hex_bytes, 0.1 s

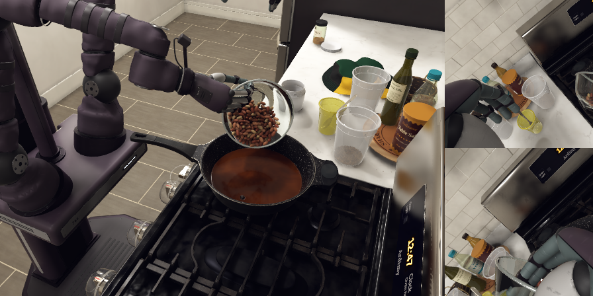R 61 491 829, 70 25 67, 62 26 -74, 0, tips 12 35 139, 16 53 141, 4 46 138, -11 42 134, -28 50 120. L 68 354 1013, 0 100 0, -91 0 41, 114, tips 15 24 137, 21 -109 141, 4 -109 140, -13 -110 136, -28 -111 118. Camera 760, 0 65 76, 100 0 0

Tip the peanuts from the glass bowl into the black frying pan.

82F8348007FF8998B7FFD800800800800800800800800800800800800800800800800800800800800800000800800800800800800800800800800800800800800800
